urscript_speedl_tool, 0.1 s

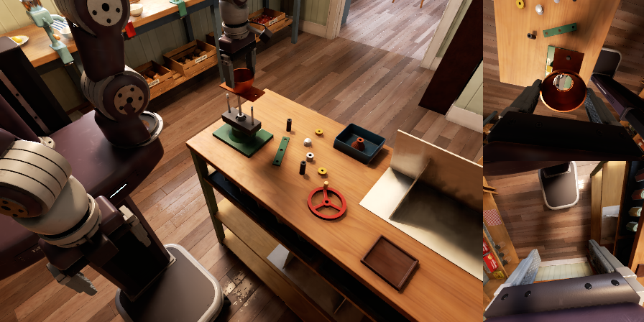R -241 428 171, 0 100 0, 66 0 75, 94. L -32 421 711, 1 100 0, -67 1 -74, 82. Base. Camera 693, -5 75 66, 100 7 0

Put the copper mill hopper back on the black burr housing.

speedl(in_tool([0.000, 0.000, 0.000, 0.00, 0.00, 0.00]), a=5) # right
rq_move(0) # right
speedl(in_tool([-0.075, -0.028, 0.081, 0.00, 0.00, 0.00]), a=5) # left
rq_move(61) # left
set_base([0.000, 0.000, 0.00])
